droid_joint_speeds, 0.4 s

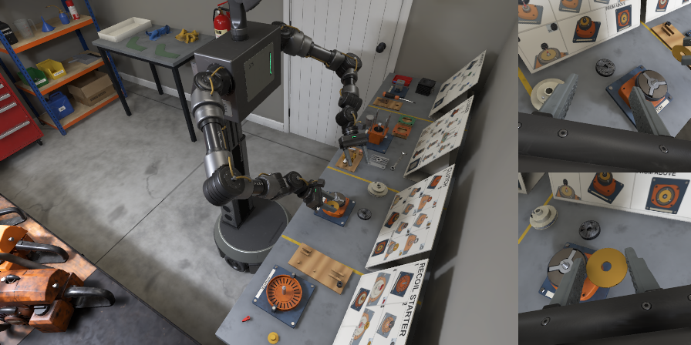R joints 65 48 -113 109 8 -36 -101, 563 -196 131, 69 40 -60, 50 -87 0, 51. L joints 60 33 -91 103 -13 -31 -104, 582 41 173, 57 -59 -57, -72 -69 0, 66. Torso joints 922. Base. Camera 770 -975 1100, -41 58 -71, 85 52 -6

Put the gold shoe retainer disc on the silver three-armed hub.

[-0.03, -0.32, -0.01, -0.12, -0.05, 0.04, -0.07, 0.62, 0.00, 0.00, 0.00, 0.00, 0.00, -0.01, 0.00, 0.40, 0.000, 0.000, 0.000, 0.000]
